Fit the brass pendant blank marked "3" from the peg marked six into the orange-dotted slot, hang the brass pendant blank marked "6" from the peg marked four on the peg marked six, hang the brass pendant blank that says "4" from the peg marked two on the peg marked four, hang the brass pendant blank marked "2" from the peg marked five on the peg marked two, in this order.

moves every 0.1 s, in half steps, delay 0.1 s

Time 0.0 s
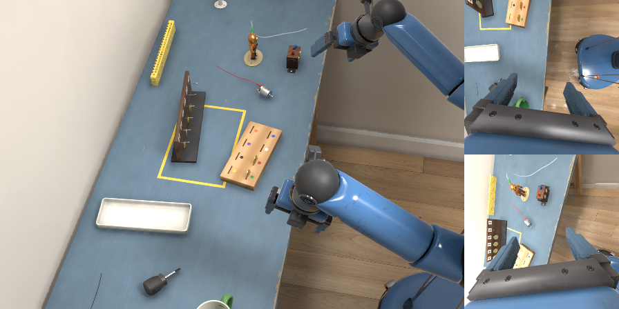C552 R546808563455582535589540521094e627777487 L518798439486594530592523469094e596772395

hold
B502500500
B507498500
B513496500
B519495500
B525494500
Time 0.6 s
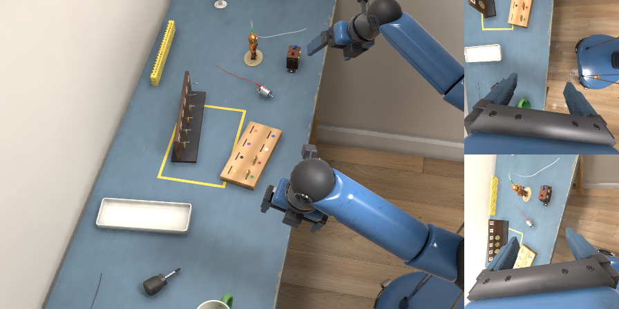C552 R542807564454582535589540521094e624777487 L515798439486594530592524469094e593772395

B529492500
B532491500
B534491499
B535491499
B535491500
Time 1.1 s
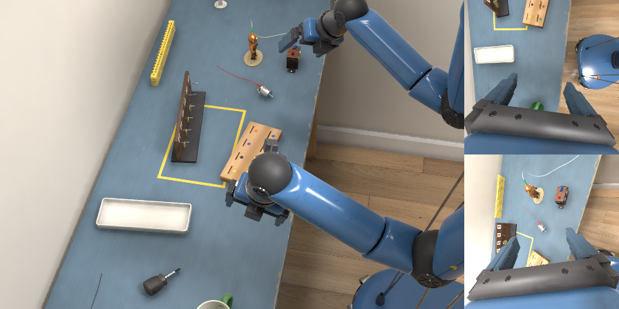C552 R524808568455582535589540521094e607777491 L496798444486594530592523469094e576772399

B533491500
B530492500
B525493500
B521494500
B515496500
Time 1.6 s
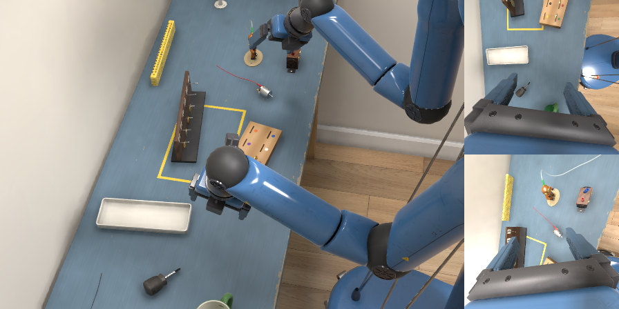C552 R507808572455582535589540521094e590777495 L479799448487594530592523469094e559772403

B508498500
hold
hold
hold
hold
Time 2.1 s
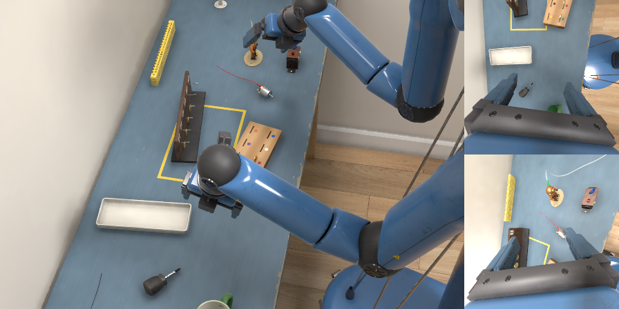C552 R505808573455582535589540521094e585777496 L477798448486594530592523469094e554772404

hold
hold
hold
hold
hold
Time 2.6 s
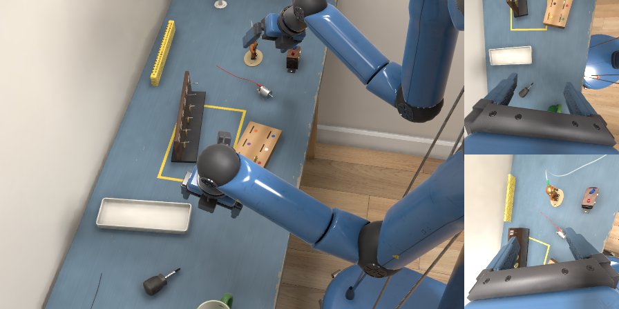C552 R504808573455582535589540521094e585777496 L476799449486594530592523469094e554772404

R493500490493510503460
R481502480482522510460
R465506465469536515460
R454508452460548519500
R445508441450560521460
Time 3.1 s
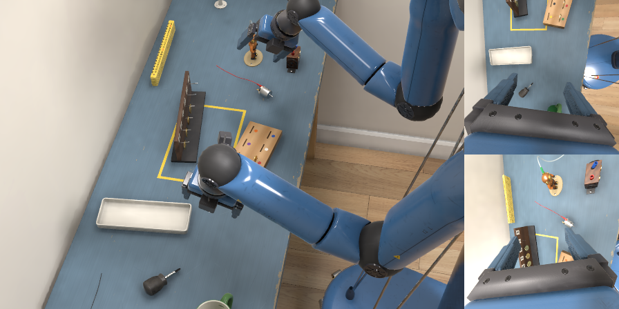C552 R499809567455584531587549494083e585777497 L476799448486594530592523469094e554772404

R439508433442570522460
R435508430439576519470
R433510429438576518500
R433510429439576515500
R436508431441576510500
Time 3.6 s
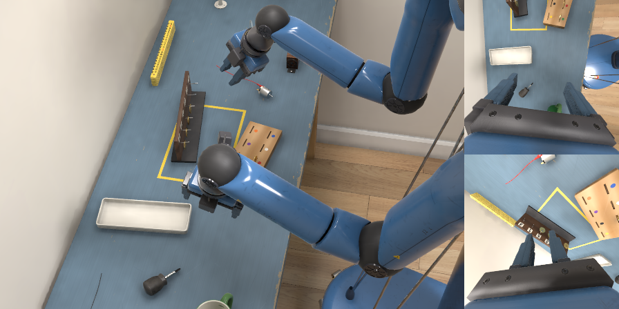C552 R481812548454587515545538419031e578778502 L476799448486594530592523469094e554772404

R444506439449566507500
R456504452457554505500
R471502467471538504500
R483500481483522501500
R492500492491510499500
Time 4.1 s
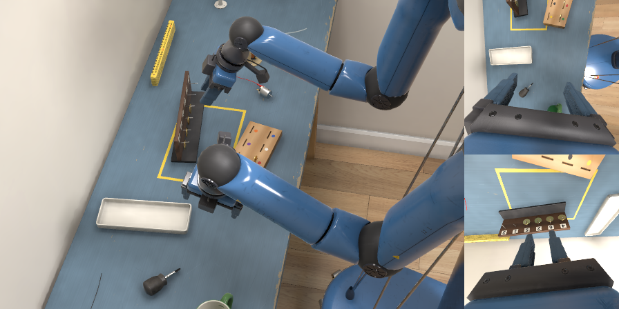C552 R468813535454589504496503400031e569777505 L476799448486594530592523469094e554772404

R499500498496502502500
hold
hold
R500498500
hold
hold
R500498500
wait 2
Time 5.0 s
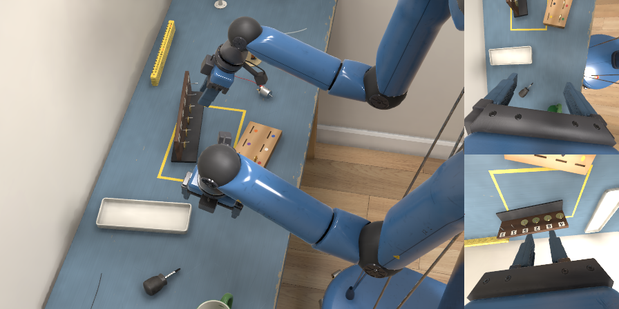C552 R468813534454589503493500400031e568777505 L476799448486594530592523469094e554772404

hold
R499506498500500496500
R498514494499500492500
R496524491499500487500
R495536489499500483500
R495546487500500478500
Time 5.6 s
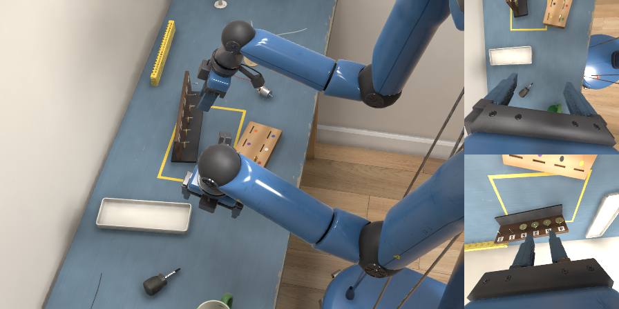C552 R467817533461592502493500400031e565776506 L476799448486594530592523469094e554772404

R496552484498500475500
R495548487498500475500
R493544490499500477500
R491540493498498481500
R490536496501498487500
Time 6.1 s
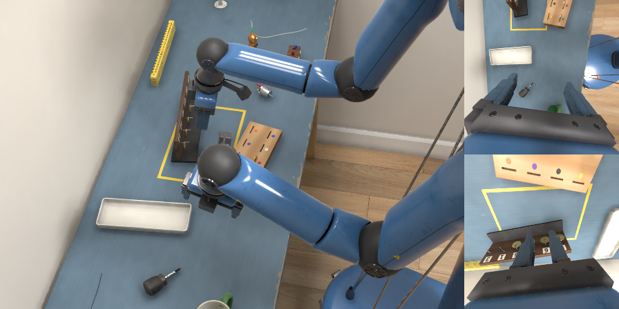C552 R465831530483598501494500400031e554773508 L476799448486594530592523469094e554772404

R490528498501500491500
R493520499499500494500
R498508501498500496500
R500500500
hold
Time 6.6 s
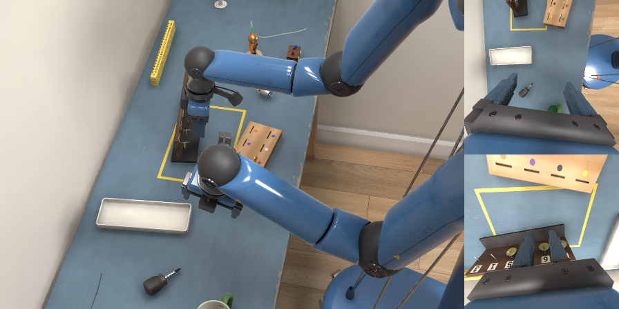C552 R463837529490599500494500400031e546770509 L476799448486594530592523469094e554772404

hold
R492504501
R481510502
R474514500
R472514501
R479512502
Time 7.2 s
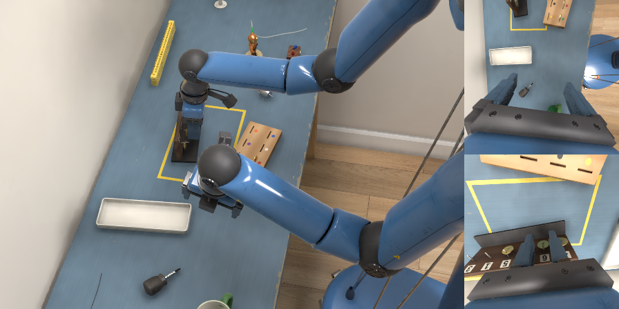C552 R459839530490599500494499400031e542768510 L476799448486594530592523469094e554772404

R486506502
R494502501
hold
hold
R500500500500500500469
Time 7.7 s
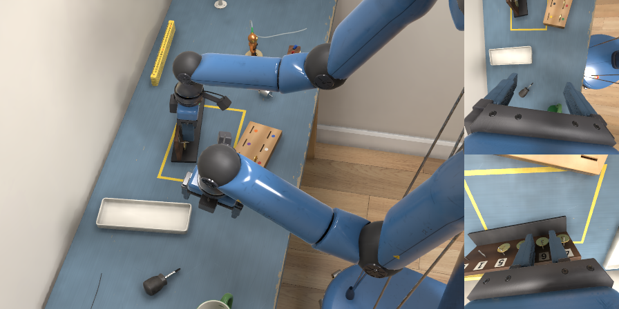C552 R456841530490599500494500400031e538766511 L476799448486594530592523469094e554772404

hold
hold
hold
hold
hold
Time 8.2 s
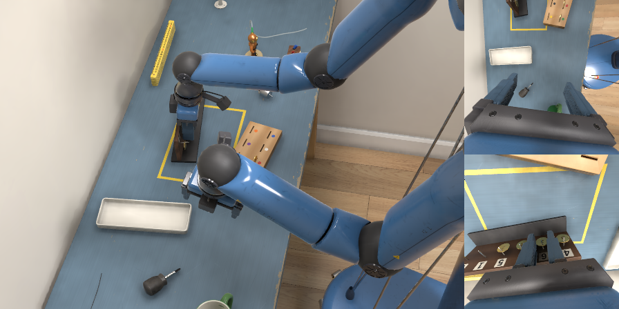C552 R456841530490599500494499400024e538766511 L476799448486594530592523469094e554772404

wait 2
R502498499
R504496500
R509496501
R513498499
R514498498
R515496500
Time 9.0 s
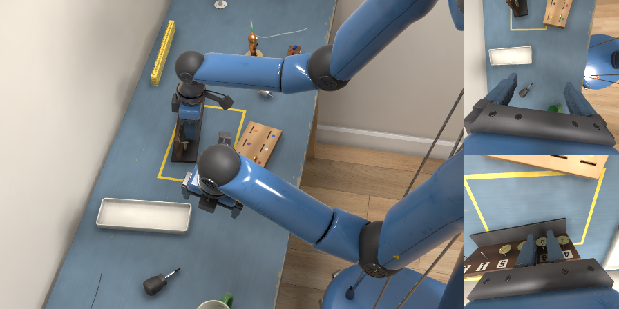C552 R458841530490599500494499400024e540767511 L476799448486594530592523469094e554772404

R517498499
R517496499
R522488501501502502500
R529480503502502504500
R539468505501504506500
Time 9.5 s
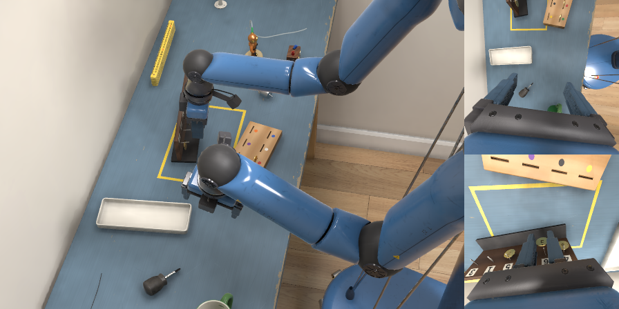C552 R463839530489599500493500400024e546770510 L476799448486594530592523469094e554772404

R551460507501506508500
R561462511501510513500
R568470517502516514500
R571482518502522510500
R570494520500526504500
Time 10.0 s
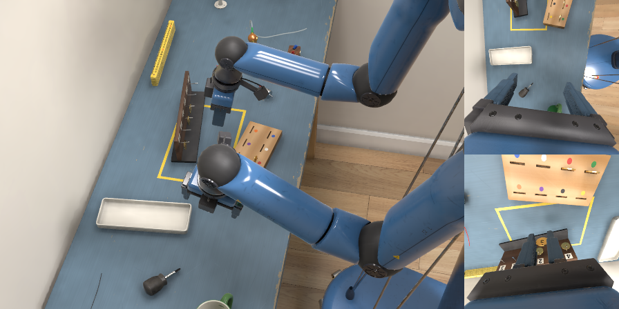C552 R477830532479598503485500401024e566776506 L476799448486594530592523469094e554772404

R562506519498526496500
R556516515497524488500
R544532512496518486500
R531542506497510488500
R519536503499506492500
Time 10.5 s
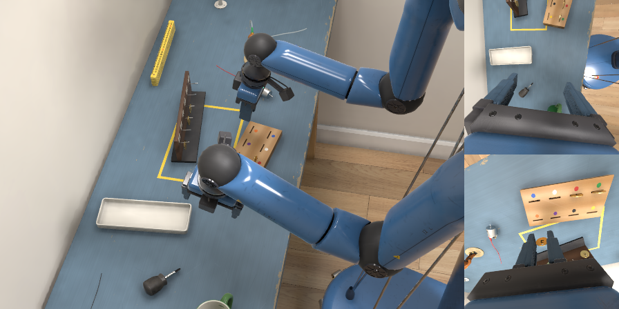C552 R494833537484599506464500407024e577777502 L476799448486594530592523469094e554772404

R510522502498502496500
R504510500499500498500
hold
hold
hold
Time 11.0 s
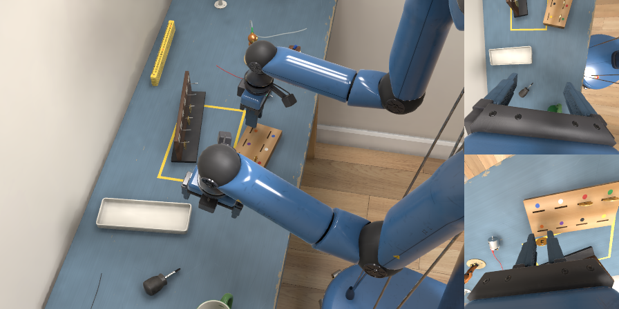C552 R497838537489599505461500408024e577777502 L476799448486594530592523469094e554772404

R500506500
R499512498
R499518498
R499522498
R499518498
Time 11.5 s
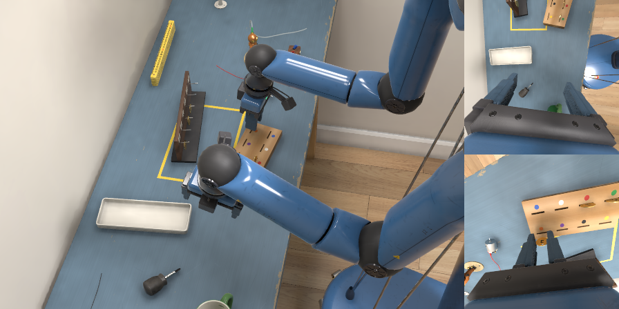C552 R496842537489599505461500408024e576777503 L476799448486594530592523469094e554772404

R501512497
R502506499
hold
hold
R500500500
R500502500
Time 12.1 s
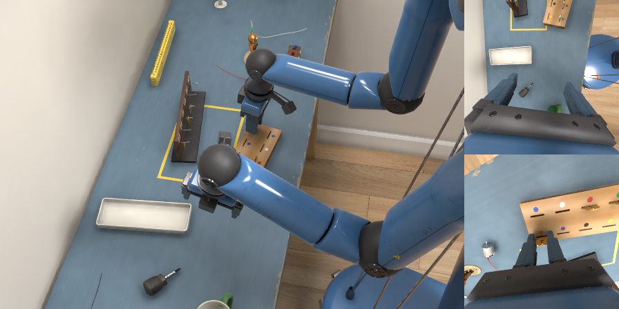C552 R497844536489599505461500408024e576777503 L476799448486594530592523469094e554772404

R500506500498502501500
R500508500
R500508500500500500500
R500506500
R500506500
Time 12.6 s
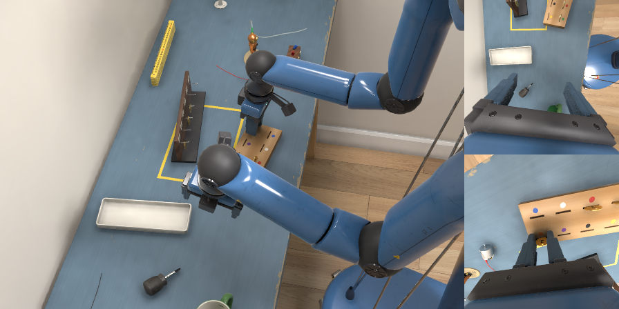C552 R496846536489599504461500408024e576777503 L476799448486594530592523469094e554772404

R500506500
R500506500
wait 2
R500502500500500500510
R500502500500500500507
hold
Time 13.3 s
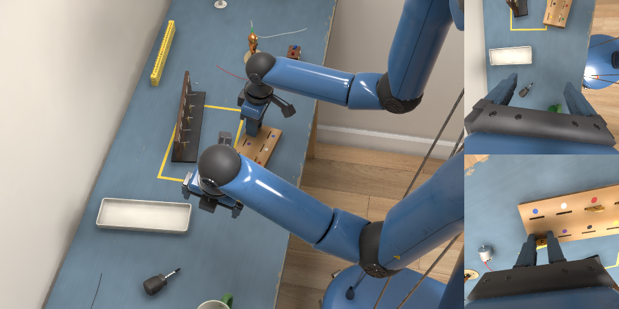C552 R496847537489599505461500408024e576777503 L476799448486594530592523469094e554772404

hold
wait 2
R500500500
R500494500
R500484500
R502474499
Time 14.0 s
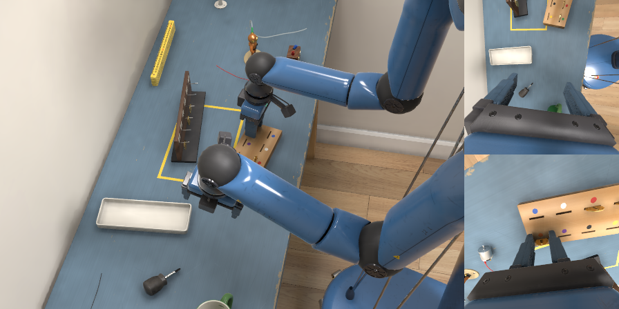C552 R496847536489599505461500408031e576777503 L476799448486594530592523469094e554772404

R497460499501498502500
R490446498501496508500
R479440492504492516500
R469442483507488521500
R459456474506484525500
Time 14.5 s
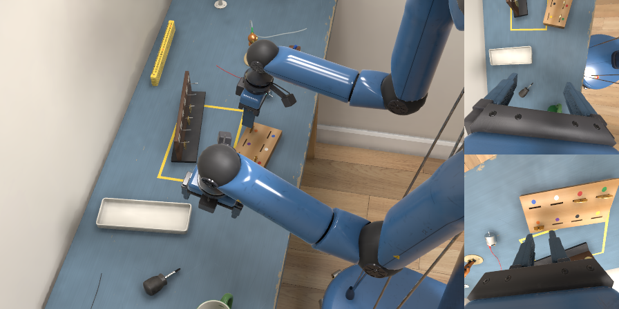C552 R494834536482598506464499407031e578778502 L476799448486594530592523469094e554772404

R449476467505480528500
R443494463505476526500
R440502460506474524500
R439510463504478520500
R441522469504484514500
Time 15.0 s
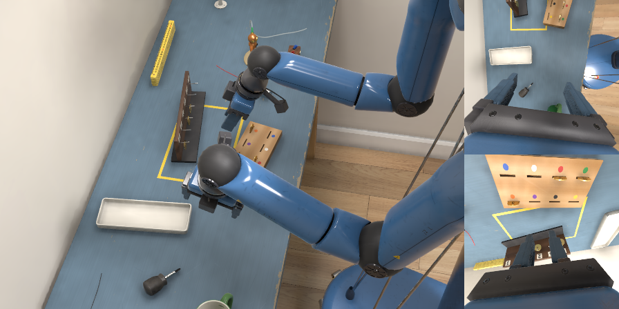C552 R480829527458591506484499401031e581778501 L476799448486594530592523469094e554772404

R442530477502490510500
R446534480501494506500
R454530485500496504500
R470522491
R485512495501498502500
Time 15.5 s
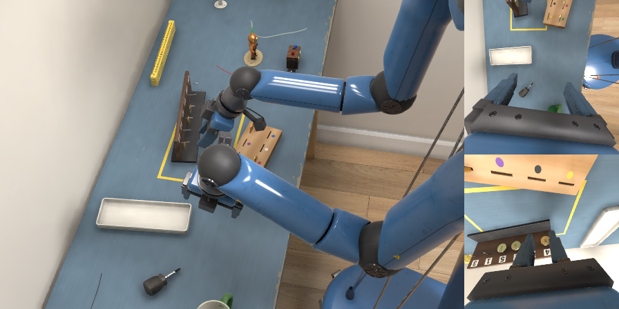C552 R464836520450587503493500400031e572777502 L476799448486594530592523469094e554772404

R495504498
hold
hold
R500500500
R496502500
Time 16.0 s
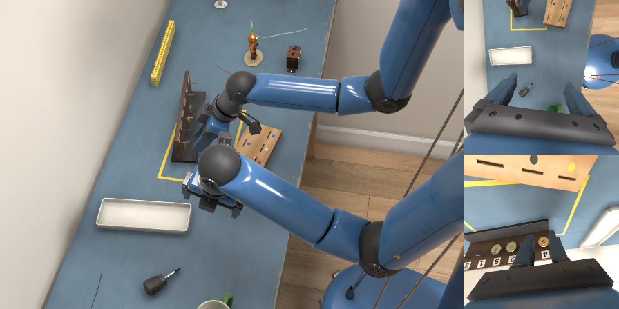C552 R462838519449586503494500400031e570777503 L476799448486594530592523469094e554772404

R487506501
R480512500
R474514500
R475512502
R481510502
